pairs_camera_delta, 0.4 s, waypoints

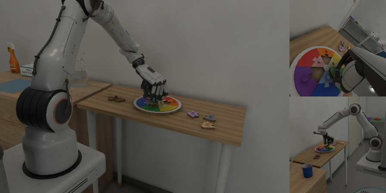R 47 24 1161, -3 94 34, 90 17 -39, 0, tips 24 51 154, 26 80 156, 9 64 89, -15 60 80, -31 59 72. Base. Camera 469, 2 -94 -35

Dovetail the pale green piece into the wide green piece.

position x=+0 y=+6 z=+2 rotation rx=-0.1 ry=+0.0 rz=-0.4 grip=+1 thumb thumb_x=+1 thumb_y=+6 thumb_z=-3 index index_x=+1 index_y=-6 index_z=-3 middle middle_x=+0 middle_y=+0 middle_z=+0 ring ring_x=+0 ring_y=+0 ring_z=+0 little little_x=+1 little_y=+0 little_z=+0 | base forward=+0 left=+0 turn_left=+0.0
